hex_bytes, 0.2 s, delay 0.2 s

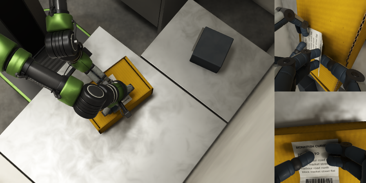R -60 1174 266, 4 100 1, -77 4 -63, 18, tips 0 -18 129, 12 17 130, -12 17 130. L -105 1151 331, 60 69 -40, -45 71 55, 0, tips 0 7 145, 12 -7 146, -12 -7 146. Base. Camera 2030, 1 97 25, 100 -1 0

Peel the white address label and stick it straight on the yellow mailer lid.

800800800800800800CD68008008008008008008008108028007DA807800800800FFF8008418138007B78158007CA813800800800
